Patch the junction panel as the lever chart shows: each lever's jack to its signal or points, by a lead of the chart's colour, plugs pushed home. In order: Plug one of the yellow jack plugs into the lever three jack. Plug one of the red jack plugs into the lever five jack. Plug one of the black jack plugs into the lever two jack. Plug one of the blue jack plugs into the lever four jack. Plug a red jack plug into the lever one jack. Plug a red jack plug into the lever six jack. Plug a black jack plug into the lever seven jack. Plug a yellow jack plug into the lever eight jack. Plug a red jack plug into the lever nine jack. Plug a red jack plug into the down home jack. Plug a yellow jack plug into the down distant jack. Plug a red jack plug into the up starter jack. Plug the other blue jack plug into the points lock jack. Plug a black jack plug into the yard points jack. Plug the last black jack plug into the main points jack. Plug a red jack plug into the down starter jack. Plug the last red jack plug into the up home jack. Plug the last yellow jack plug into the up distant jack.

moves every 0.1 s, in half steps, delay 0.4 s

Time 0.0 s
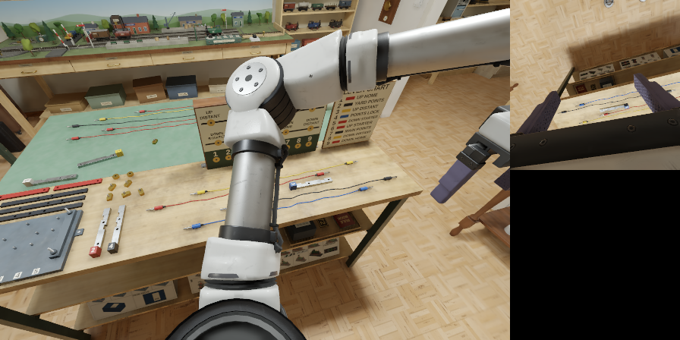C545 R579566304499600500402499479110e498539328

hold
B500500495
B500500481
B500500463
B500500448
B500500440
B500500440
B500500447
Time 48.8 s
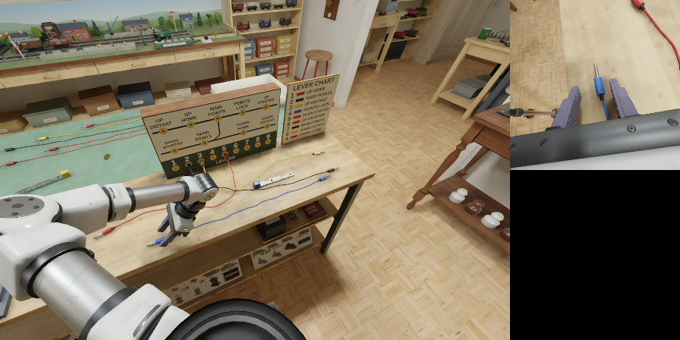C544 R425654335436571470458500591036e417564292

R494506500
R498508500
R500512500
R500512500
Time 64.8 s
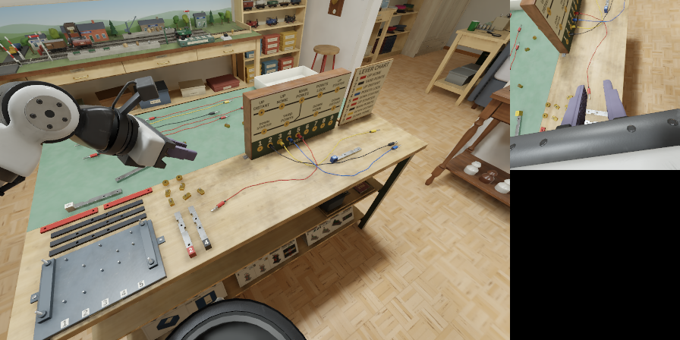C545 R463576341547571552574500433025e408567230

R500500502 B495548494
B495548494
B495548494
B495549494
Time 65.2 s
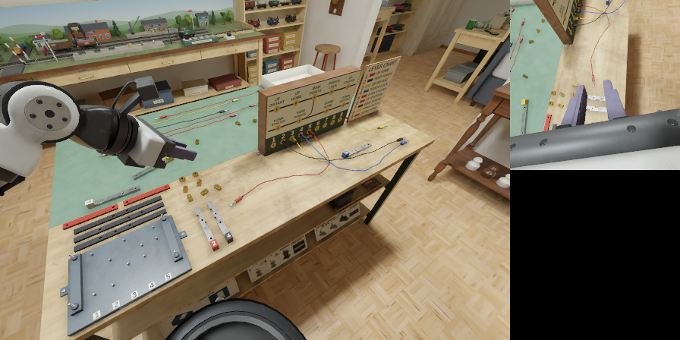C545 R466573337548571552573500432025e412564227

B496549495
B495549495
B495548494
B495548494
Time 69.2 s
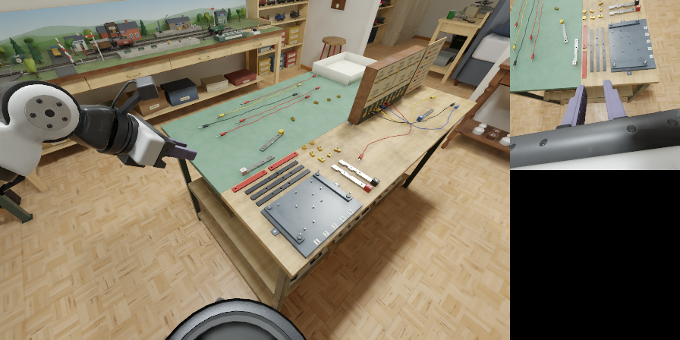C545 R460571336547571552574500433025e406562226

B498515498
B499514499
B499512499
B499510499
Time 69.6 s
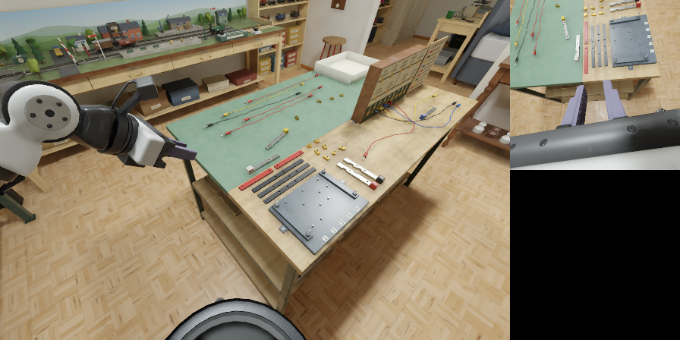C546 R468576334548571552573500432025e413567224

B499509499
B499508499
B499506499
B499504499
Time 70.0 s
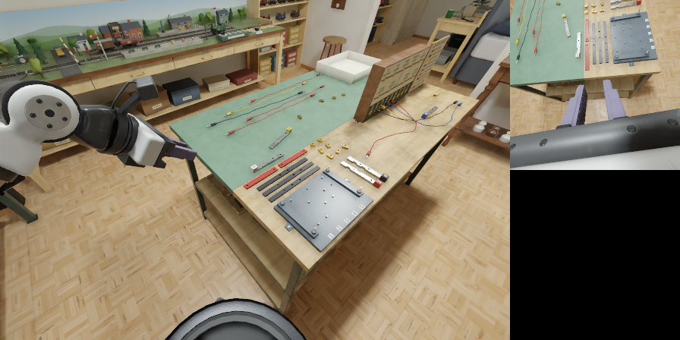C545 R465576337548571552574500432025e410566227

B500503500
hold
B501501500
B503502500
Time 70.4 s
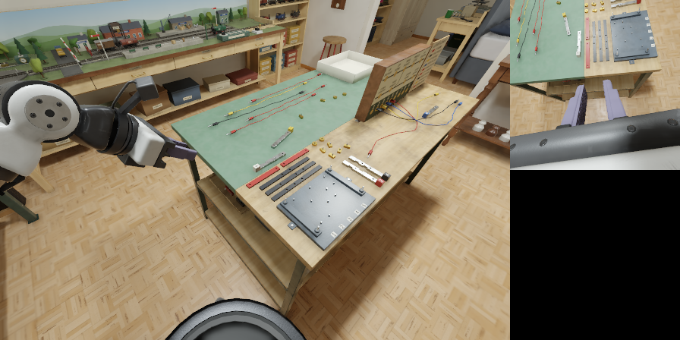C545 R465575336548571552573500432025e409565226

B507505500
B512507500
B515509500
B519511500
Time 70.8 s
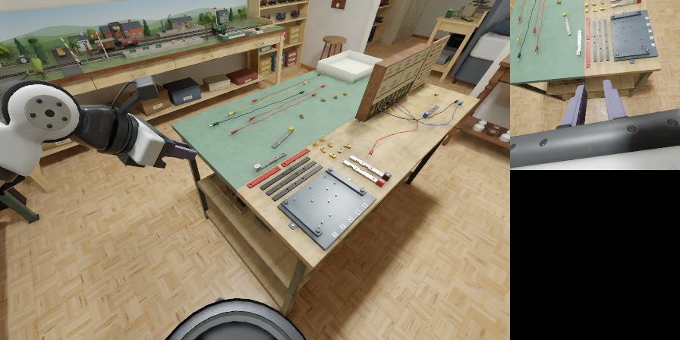C545 R465575336548571552573500432025e409565226

B522513500
B525516500
B528518500
B532519500
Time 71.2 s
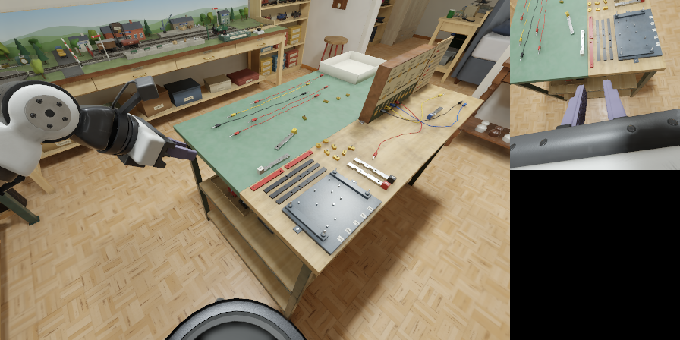C545 R465576337547571553574500433025e411566226

B535521500
B538523500
B541525500
B544527500
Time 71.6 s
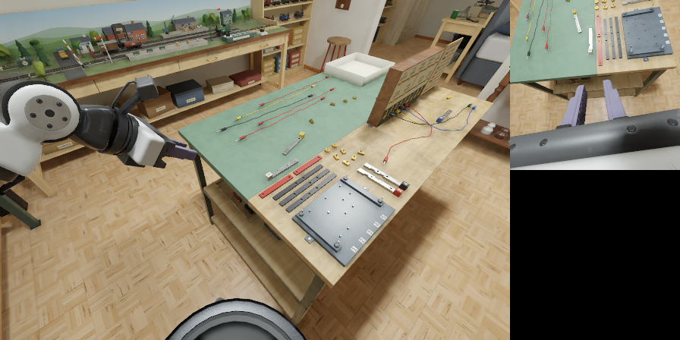C545 R462575340548571552574500432025e407566228

B547528500
B549529500
B551531500
B553533500
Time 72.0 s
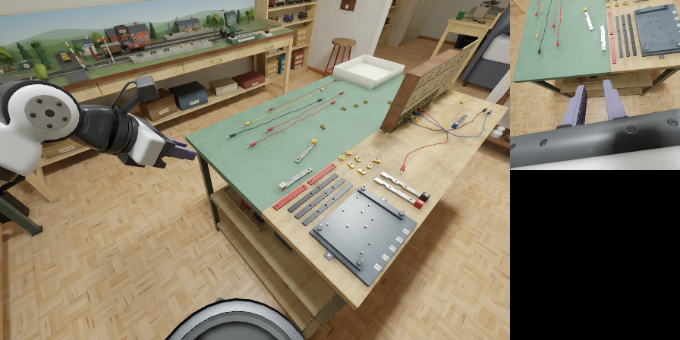C545 R463573339548571552574500432025e409564226

B556534500
B558535500
B560536500
B561537500
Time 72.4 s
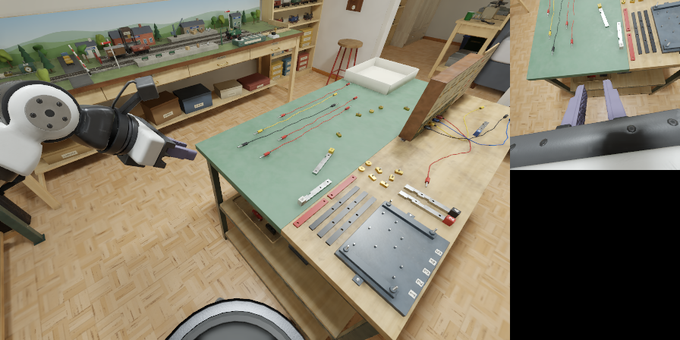C546 R463577337548571552573500432025e409568225

B562538500
B563539500
B565539500
B566539500
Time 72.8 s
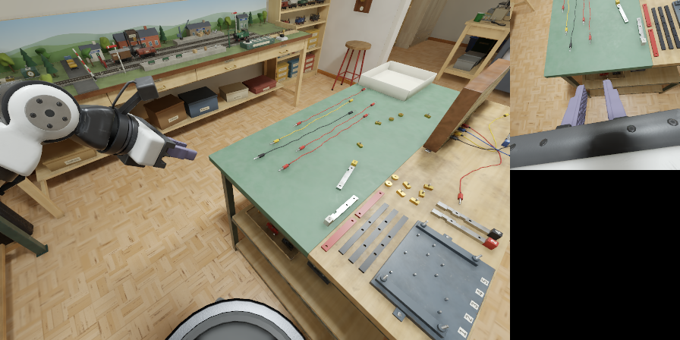C545 R463574340548571552574500432025e410564227

B566540500
B566541500
B567541500
B567540500
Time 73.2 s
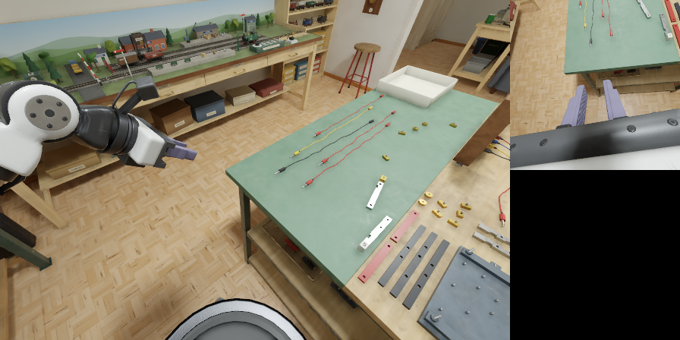C545 R465575339547571553575500433025e414566225

B567540500
B566540500
B565540500
B564539500
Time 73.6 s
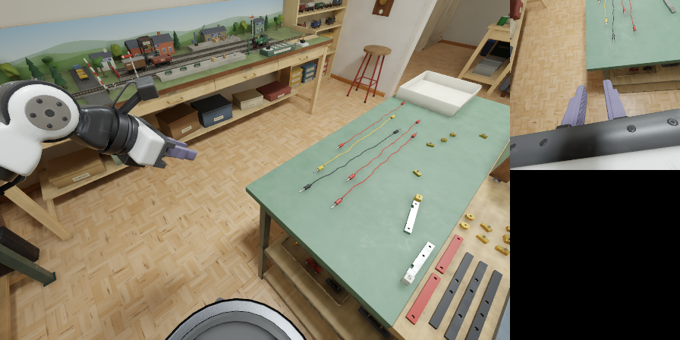C545 R462575339547571552574500433025e409565226

B564539500
B563538500
B561537500
B560536500
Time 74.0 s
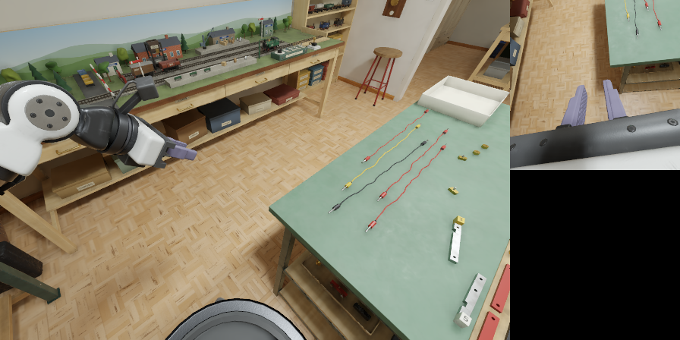C545 R463574339547571552574500433025e410564226

B558535500
B556534500
B554533500
B552532500
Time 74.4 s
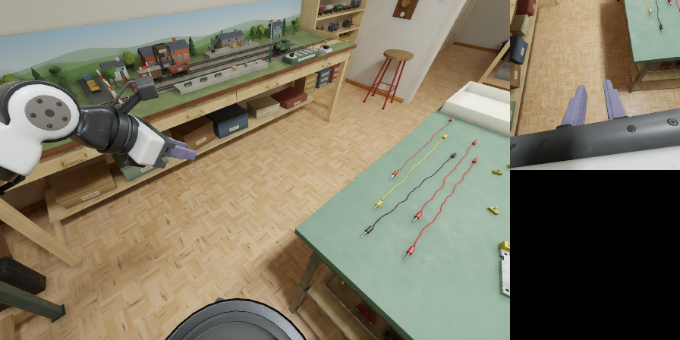C545 R468577341548571552573500432025e414567228

B549530500
B547528500
B544527500
B542525500
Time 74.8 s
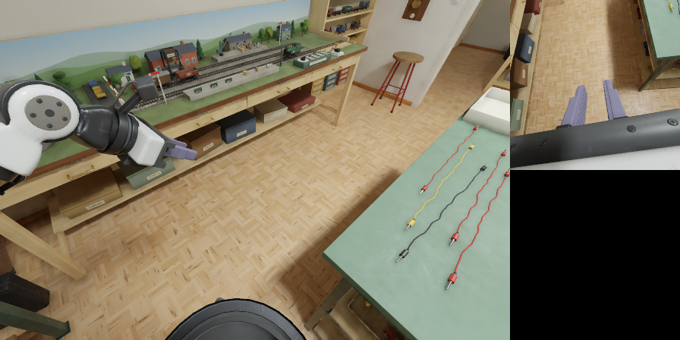C545 R462575340548571552573500432025e408565228

B539523500
B536521500
B532520500
B529518500
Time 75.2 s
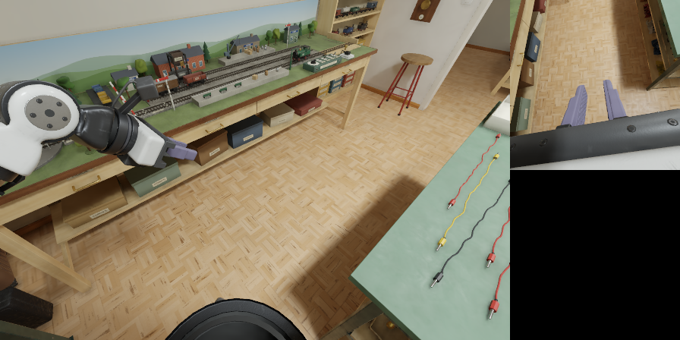C545 R461574340548571552573500432025e406564228

B525516500
B522513500
B519511500
B516509500
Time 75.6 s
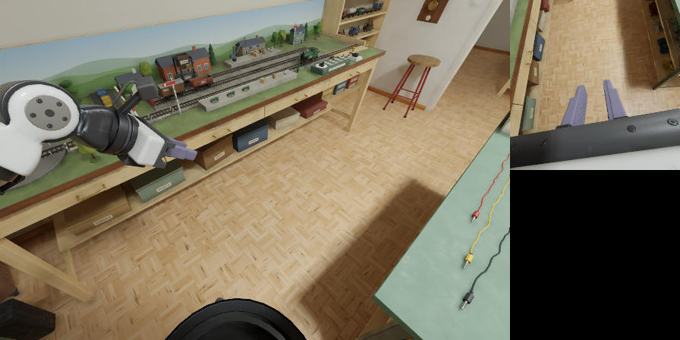C545 R463575336548571552574500432025e409565225

B512508500
B508505500
B504503500
B502501499
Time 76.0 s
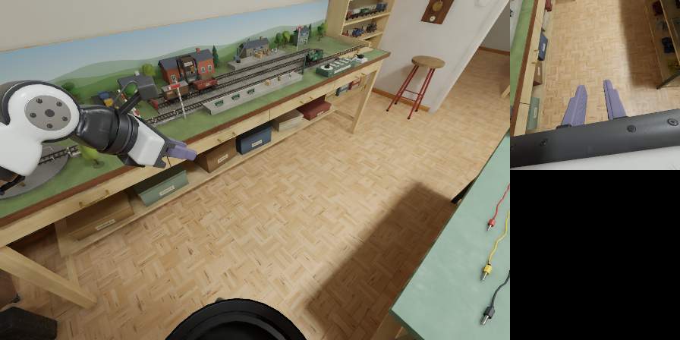C545 R467574338548571552574500432025e411564228

B503502495
B507504489
B511508483
B516510477
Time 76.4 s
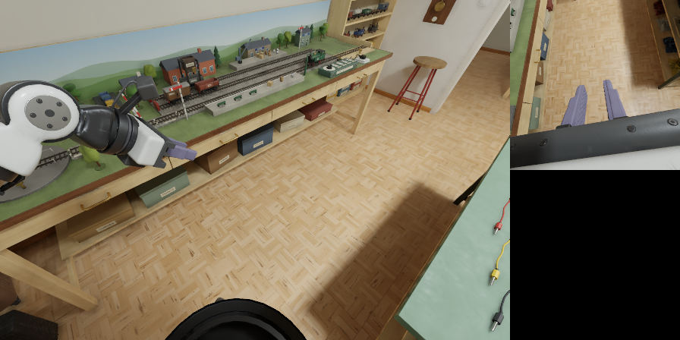C545 R466575337548571552573500432025e409565227

B519513472
B523515466
B527517460
B531519454
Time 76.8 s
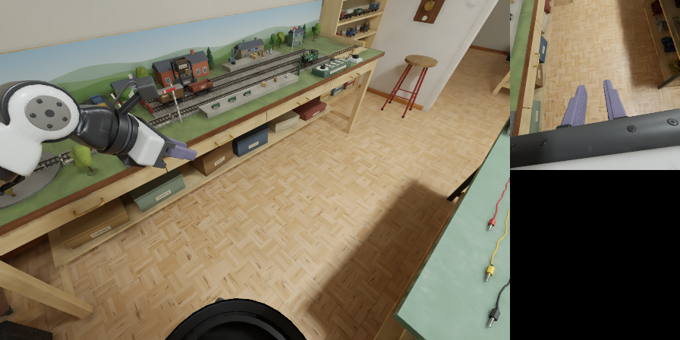C545 R463575340548571552573500432025e407565228

B534521450
B537523445
B540524441
B543526436
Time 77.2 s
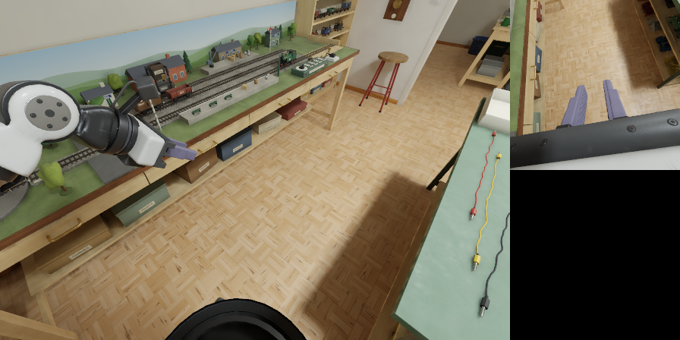C545 R466576336548571552573500431025e410566223

B546527432
B548528428
B550529426
B552531423
